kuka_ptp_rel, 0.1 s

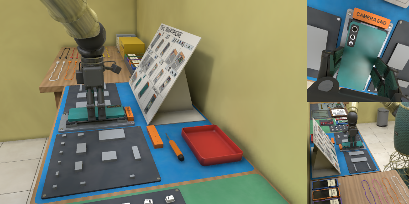R joints 131 15 54 109 -55 -60 74, 641 62 33, 1 0 -100, -7 -100 0, 79. Torso joints 420. Camera 603 -649 359, 28 88 -39, 96 -29 2

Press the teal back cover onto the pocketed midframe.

PTP_REL {A1 -0.03, A2 0.00, A3 -0.01, A4 -0.02, A5 0.05, A6 0.00, A7 0.04}
GRIP(70.8)
